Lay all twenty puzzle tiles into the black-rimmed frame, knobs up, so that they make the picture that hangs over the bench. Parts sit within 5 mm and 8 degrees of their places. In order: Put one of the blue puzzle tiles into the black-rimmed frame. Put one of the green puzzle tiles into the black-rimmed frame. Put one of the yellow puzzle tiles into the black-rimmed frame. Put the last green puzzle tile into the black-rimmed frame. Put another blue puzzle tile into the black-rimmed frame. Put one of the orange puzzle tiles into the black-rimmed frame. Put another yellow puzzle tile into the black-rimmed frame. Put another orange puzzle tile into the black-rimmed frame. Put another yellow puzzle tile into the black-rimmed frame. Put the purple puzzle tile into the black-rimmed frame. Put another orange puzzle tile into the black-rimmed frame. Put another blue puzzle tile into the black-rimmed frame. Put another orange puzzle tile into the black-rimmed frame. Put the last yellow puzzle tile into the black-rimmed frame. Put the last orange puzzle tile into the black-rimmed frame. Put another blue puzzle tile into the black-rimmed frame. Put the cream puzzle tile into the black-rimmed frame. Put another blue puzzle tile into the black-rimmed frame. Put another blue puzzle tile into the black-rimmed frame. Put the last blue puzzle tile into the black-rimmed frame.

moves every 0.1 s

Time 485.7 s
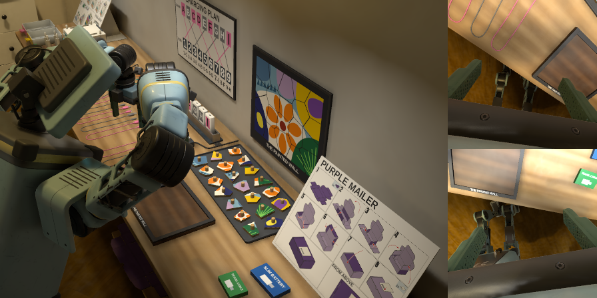C533 R464689537500600501580500440110e470640460 L424712619500600499579499439110e350669638

hold
R500498500 L500498500e501503501
R500492500e497492499 L500492500e503506502
R499485500e496484498 L500484500e504503502
R499478499e495478498 L500478499501500500500e505498500
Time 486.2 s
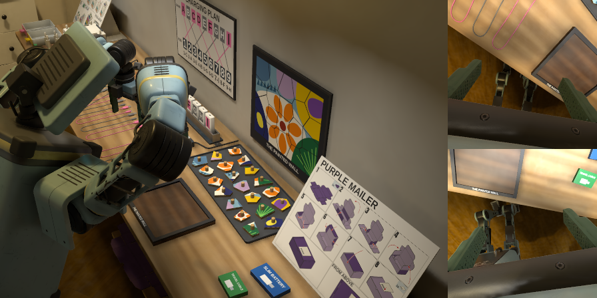C533 R463684537500600501580501440110e469636460 L424707619501600499579499439110e351670639

R499474499501500499500e494476498 L500473499e505494499
R500474499e494476498 L500473500e504491498
R500477500e496476499 L499477500500500500500e502488497
R500479500e496476499 L500480500e500486497
R500480500e496476499 L500479500500500499500e501486496
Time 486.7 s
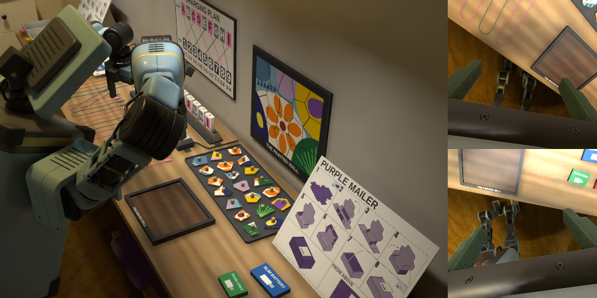C533 R463671537501600502580500439110e467623459 L424693619501600500579499439110e353665637

R499479499e496476498 L500478500e501486496
R499479499e496475498 L500479500501500500500e501485495
R500479500e495474499 L500480500e501484494
R500480500e495474499 L500480499e500484493
R500481500e496475499 L500481500e500486492
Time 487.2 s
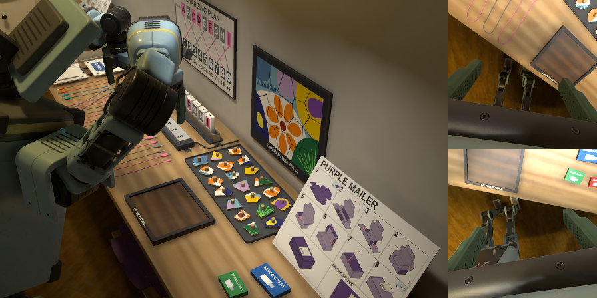C533 R463659536501600502580500440110e464610458 L424682618501600501579500439110e353656634

R501482501e496475500 L500482500e500488491
R501486502e496475501 L500488501499500500500e500491490
R501493502499500501500e498480503 L501495501499500501500e501497491
R502500502e501491503 L501503501499500501500e503505494
R502503501 Le503508499
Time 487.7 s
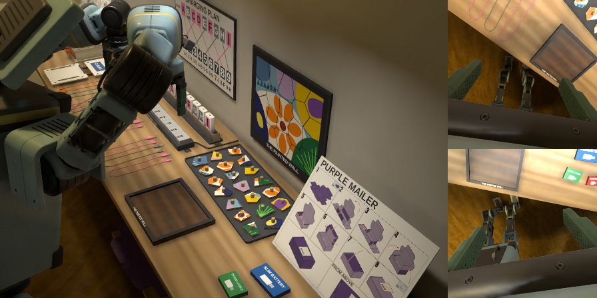C533 R464655537500600500580500440110e463599459 L424679619500600499579499439110e354654630

hold
hold
hold
B500500499
B502497492
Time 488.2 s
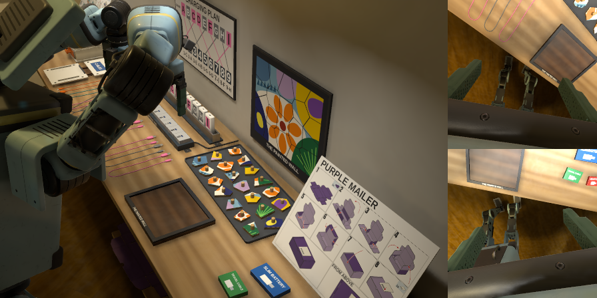C533 R464655537500600501579500439110e463599459 L425678618500600499579499439110e354654630

B505493480
B508488468
B510484457
B512480446
B514477437
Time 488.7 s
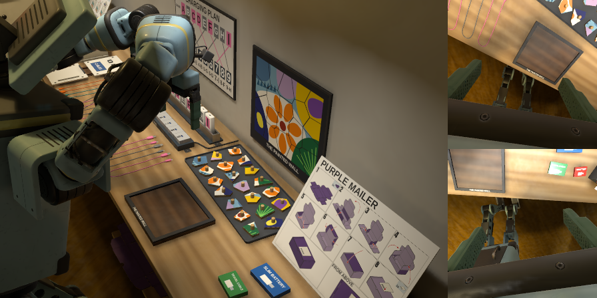C533 R475655519500600501569500428110e463599445 L449678606500600499569499427110e378654628

B515475431
B516473427
B516472424
B516472424
B516472425
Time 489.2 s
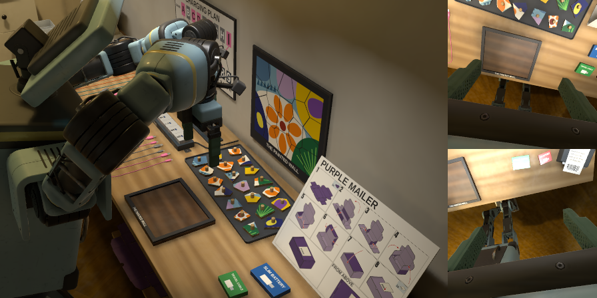C533 R489655482500600501546501411110e457599415 L489678573500600499546499411110e425654615

B516474429
B515476435
B513479443
B510483451
B508487462
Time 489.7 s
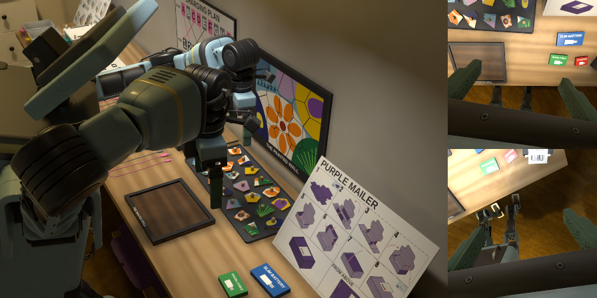C533 R493655452501600501526501403110e445599392 L512678540500600499525500403110e461654594

B506491473
B504495486
hold
hold
hold
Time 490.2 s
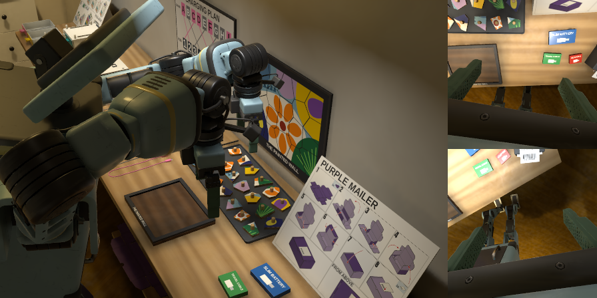C533 R493655447501600501522501402110e442599388 L515678535500600499521499402110e469654588

hold
hold
hold
hold
hold
R497499502 L501508504500500500460e498500505
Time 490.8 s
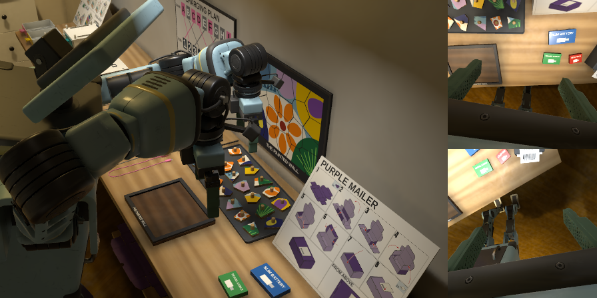C533 R493655447501600501522501402110e442599388 L515678535500600499521499402110e468654588

R495498503e503503497 L504520508500501500460e495499512
R490497507e505506496 L508537516500501500460e492499520
R486496510e505506496 L511553523500501500460e491506523
R482495512e504504498 L513563528500501500460e491521521
R481494513e504502499 L514568531500502500463e492531517
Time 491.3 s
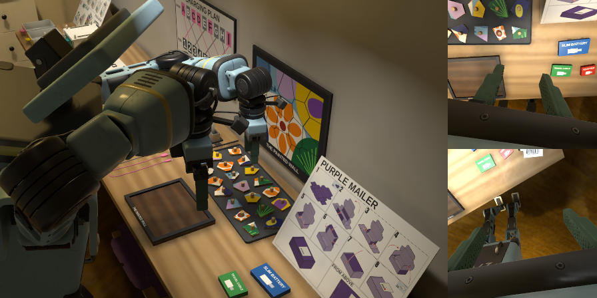C533 R486653451501600501522501402110e444601386 L519700544500600500520500402044e465658598

R481494513e504501501 L514571531499502500500e492535514
R481494513e501498503 L514571531500502500500e493536510
R480494513e501497504 L514571531500502500500e493537504
R480494513e503498504 L514570530500502499500
R482494512e502497505 L514565528
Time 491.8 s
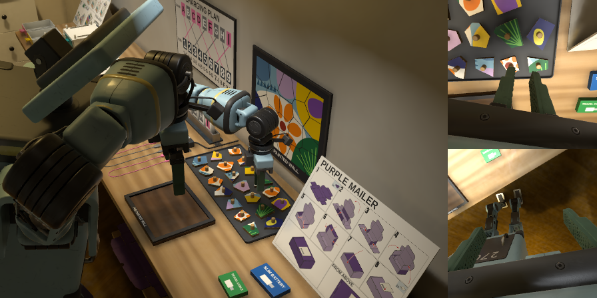C533 R476649459501600501522501402110e445600387 L527739561499600499516499401021e461677601

R484496511e503498505 L512559525500501500500
R488496508500500500500e504499504 L509542518500501500500
R493498505e505501502 L505526511
R497499502 L503511504
L501504501
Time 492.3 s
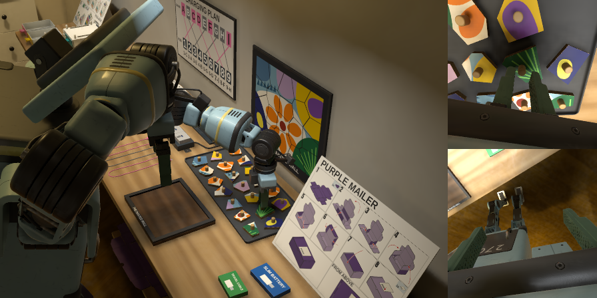C533 R470648462501600501522501402110e446600389 L531760570499600499515499401021e461686597

hold
hold
L500505500
L500510500500501499500
L500511500
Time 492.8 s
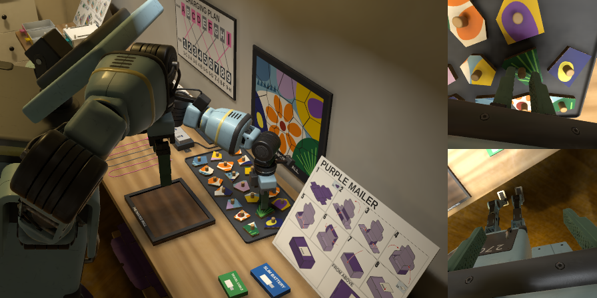C533 R470648462501600501522501402110e446600389 L531762570500600499514499401021e461687597

L500510500
L500506500
L500502500
hold
hold
L500500500500500500493
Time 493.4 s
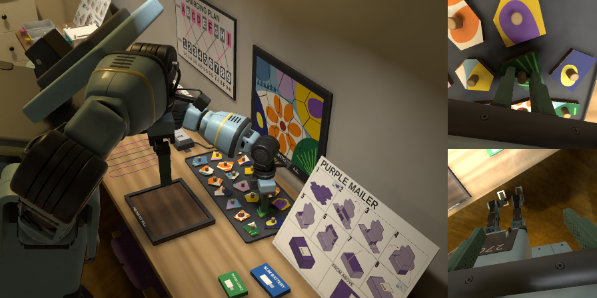C533 R470648462501600501522501402110e446600389 L531764570500600499514499401021e461689596

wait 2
L500500500500500500494
hold
L500500500500500500496
hold
L500500500500500500496
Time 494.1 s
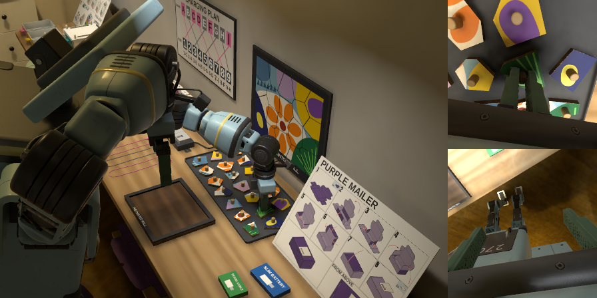C533 R470648462501600501522501402110e446600389 L531764570500600499514499401011e461689596

L500495500
L500487500
L496479499
L489476497
L478481494500501501500
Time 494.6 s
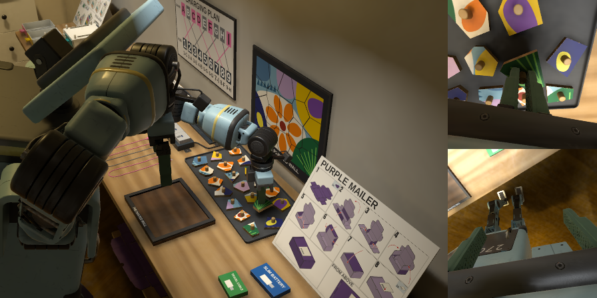C533 R470648462501600501522501402110e446600389 L528756569501600500514499401011e459686601

L464491490500502501500
L452499486500503501500e480499529
L445501484500503500500
L444500483500503500500
L443501482500503501500
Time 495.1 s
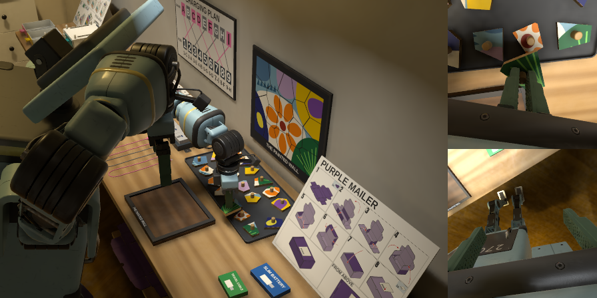C533 R470648462501600501522501402110e446600389 L500754561501600500508500400011e449685615

L442502483500503501500
L443501483500503501500e484503514
L443501483500503501500e486503511
L443501483500503501500e487505508
L444501483500503501500e489507505
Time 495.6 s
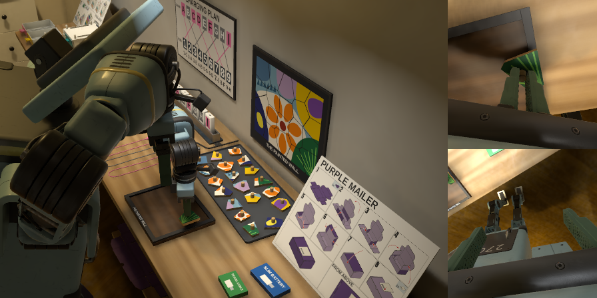C533 R470648462501600501522501402110e446600389 L473754553500600500503500400011e440688622

L448501484499503501500e492509502
L459502487
L473504492500502500500
L485503495
hold
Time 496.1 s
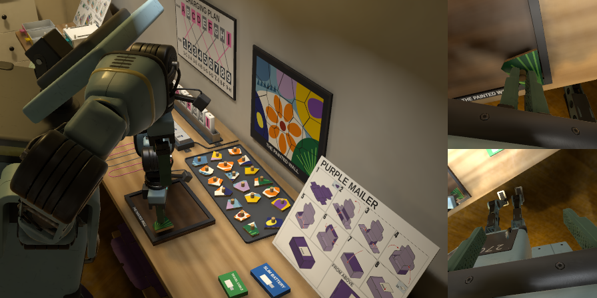C533 R470648462501600501522501402110e446600389 L453755547500600499499499400011e437692623

hold
hold
L501502498501499498500
L501505496502498497500
L500508497501498498500
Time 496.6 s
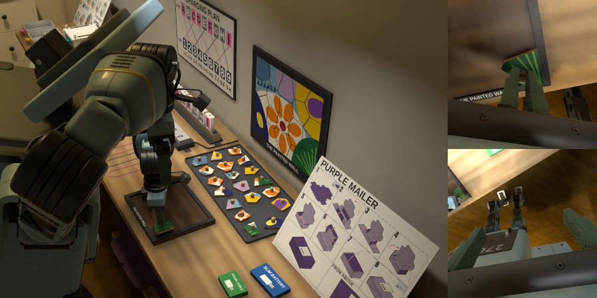C533 R470648462501600501522501402110e446600389 L453756546502600501501501400011e438694621

L500510499
L500511501
L500511500
L500509498
L500509496
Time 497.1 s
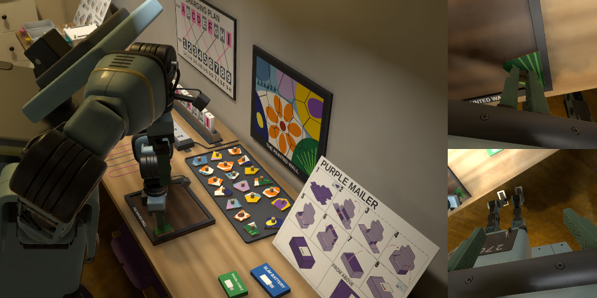C533 R470648463501600501522501402110e446600389 L453760546503600501502501400011e437696621

L499509495
L498509495
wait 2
L498506496
hold
L498505496
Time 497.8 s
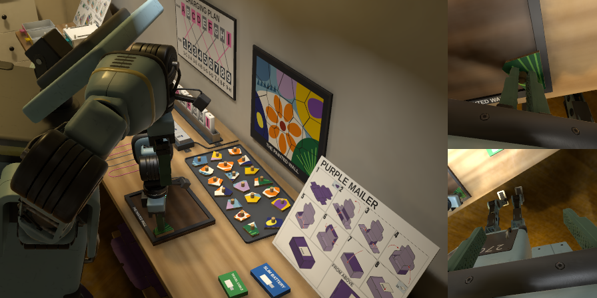C533 R470648463501600501522501402110e446600389 L453761546503600501502501400012e437697620

L498501496
L498496496
L499492498
L499489499
L500493500
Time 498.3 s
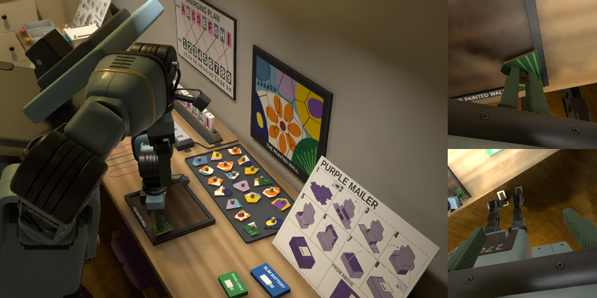C533 R470648462501600501522501402110e446600389 L452758545503600501502501400011e438696620

hold
hold
hold
L502502503497502499500
L504505505493504498500e486493514
L502506504494503498500
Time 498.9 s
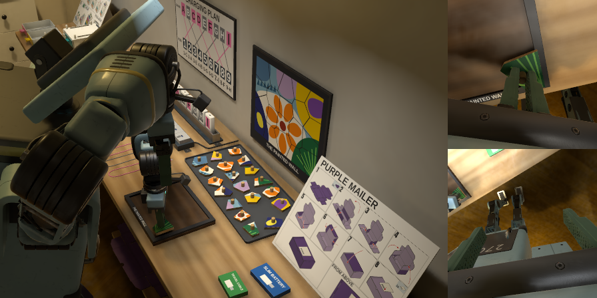C533 R470648462501600501522501402110e446600389 L453759546504600496499496400011e435694623

L501506502
L500507500
L500509499
L500508498
L500507496
